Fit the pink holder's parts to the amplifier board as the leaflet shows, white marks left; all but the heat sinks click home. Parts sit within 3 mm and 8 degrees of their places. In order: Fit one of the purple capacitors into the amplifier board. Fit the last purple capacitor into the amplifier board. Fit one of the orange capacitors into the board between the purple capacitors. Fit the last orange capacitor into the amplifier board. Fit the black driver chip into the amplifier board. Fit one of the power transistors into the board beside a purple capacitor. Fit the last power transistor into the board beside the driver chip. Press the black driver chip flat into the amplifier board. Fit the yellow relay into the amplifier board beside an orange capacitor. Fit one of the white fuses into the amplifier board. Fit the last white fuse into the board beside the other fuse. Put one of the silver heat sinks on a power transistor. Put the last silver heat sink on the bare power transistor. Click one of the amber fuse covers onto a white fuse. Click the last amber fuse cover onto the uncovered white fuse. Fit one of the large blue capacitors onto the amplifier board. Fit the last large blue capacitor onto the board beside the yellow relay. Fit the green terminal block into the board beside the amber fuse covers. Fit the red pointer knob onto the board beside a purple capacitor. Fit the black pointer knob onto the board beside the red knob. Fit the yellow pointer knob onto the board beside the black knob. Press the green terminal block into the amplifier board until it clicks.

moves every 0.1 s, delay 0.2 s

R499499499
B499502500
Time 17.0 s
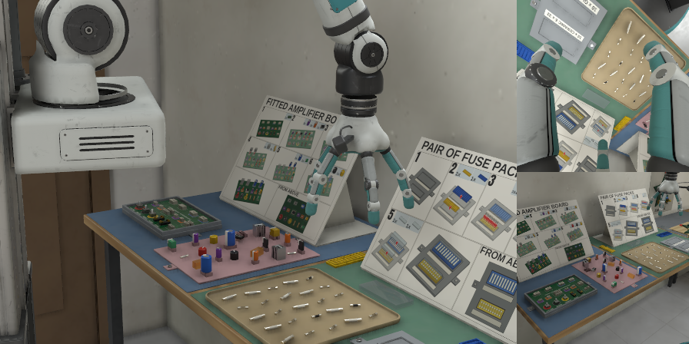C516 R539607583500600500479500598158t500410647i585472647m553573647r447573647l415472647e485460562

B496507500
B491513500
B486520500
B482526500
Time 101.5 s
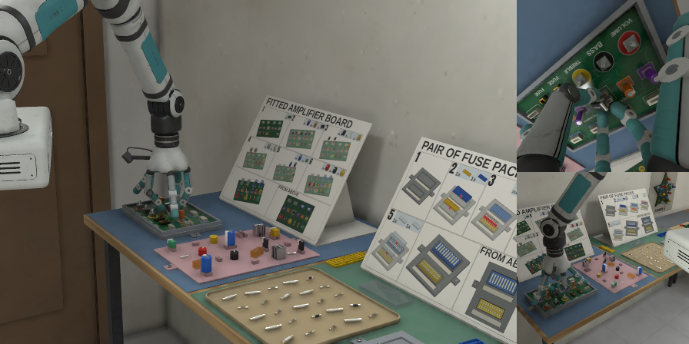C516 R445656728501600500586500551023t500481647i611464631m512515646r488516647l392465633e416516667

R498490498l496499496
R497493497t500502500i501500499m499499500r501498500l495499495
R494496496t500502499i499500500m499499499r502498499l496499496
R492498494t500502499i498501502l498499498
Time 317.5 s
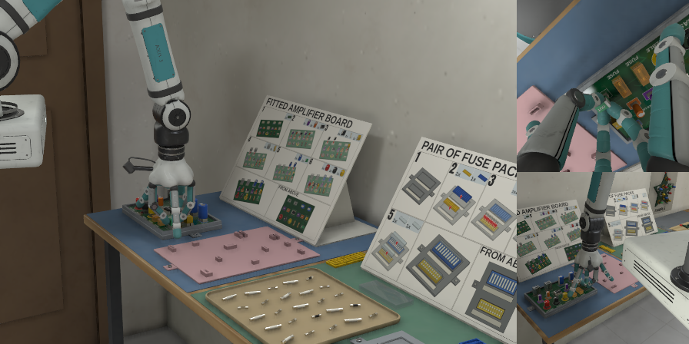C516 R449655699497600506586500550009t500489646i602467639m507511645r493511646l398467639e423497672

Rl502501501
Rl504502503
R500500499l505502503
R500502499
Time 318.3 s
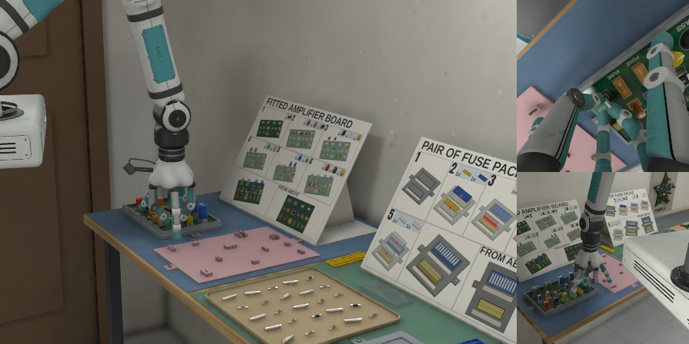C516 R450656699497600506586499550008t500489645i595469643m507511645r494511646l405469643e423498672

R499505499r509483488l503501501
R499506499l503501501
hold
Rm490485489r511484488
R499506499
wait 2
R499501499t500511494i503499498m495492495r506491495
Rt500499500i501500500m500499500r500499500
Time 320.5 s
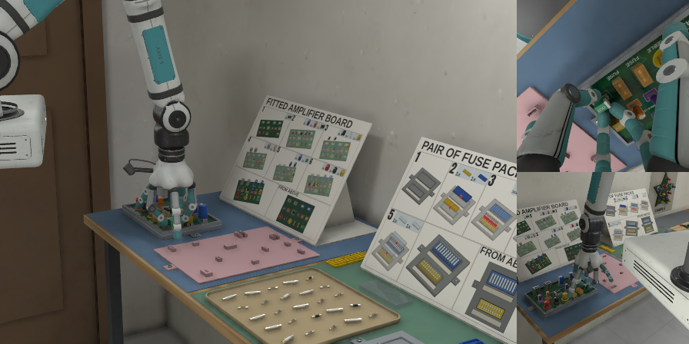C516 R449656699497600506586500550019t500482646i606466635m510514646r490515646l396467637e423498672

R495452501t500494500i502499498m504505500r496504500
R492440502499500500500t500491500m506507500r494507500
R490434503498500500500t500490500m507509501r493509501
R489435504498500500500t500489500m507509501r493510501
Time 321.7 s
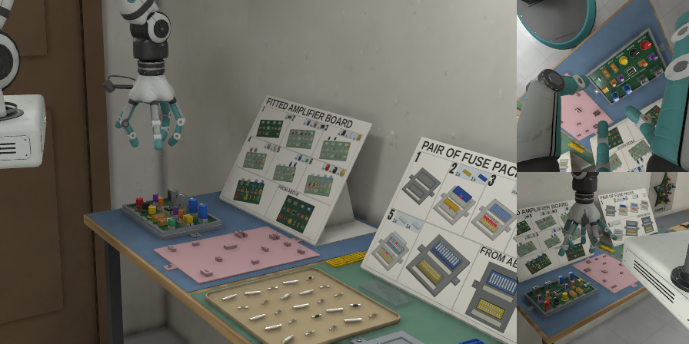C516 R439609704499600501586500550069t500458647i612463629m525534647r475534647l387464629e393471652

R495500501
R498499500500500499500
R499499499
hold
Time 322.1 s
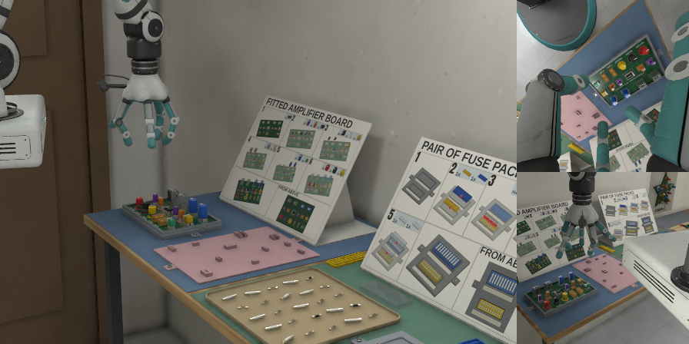C516 R436609706499600500586501550070t500457647i612463629m525534647r475535647l387464629e391471653

hold
hold
hold
hold
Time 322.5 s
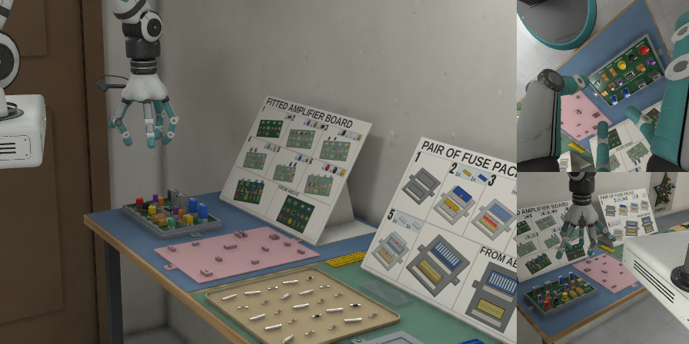C516 R436609706500600500586500550070t500457647i612463629m525534647r475535647l387464629e391471653

hold
hold
hold
hold
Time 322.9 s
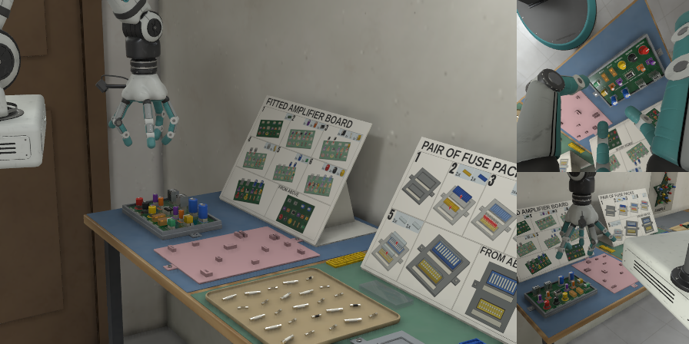C516 R436609706500600500586500550070t500457647i612463629m525534647r475535647l387464629e391471653

hold
hold
hold
hold
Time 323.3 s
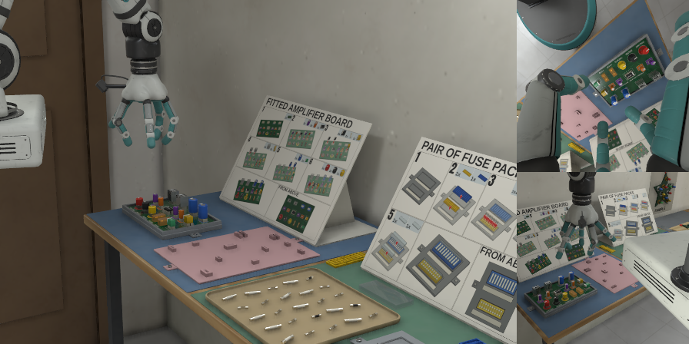C516 R436609706500600500586500550070t500457647i612463629m525534647r475535647l387464629e391471653

done
